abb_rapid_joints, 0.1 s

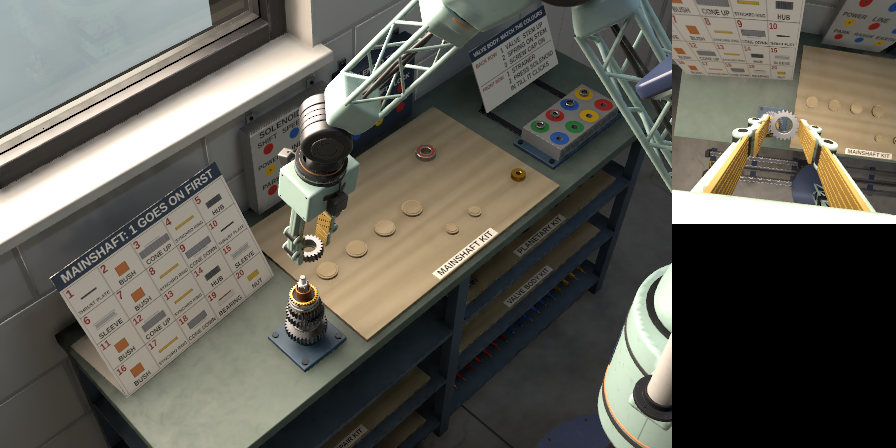R joints -39 30 112 -14 31 51, 628 430 266, 19 -1 -98, 0 -100 1, 57. Torso joints 153. Camera -238 1136 1531, 50 -45 -74, -68 -73 -2
MoveAbsJ [-39.0,30.0,112.1,-14.0,30.7,50.7], vmax, fine, tool0;
g_MoveTo 57.3;
Set_torso [153.4];

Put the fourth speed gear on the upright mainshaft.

MoveAbsJ [-41.2,30.5,111.7,-13.0,30.6,52.0], vmax, fine, tool0;
g_MoveTo 47.9;
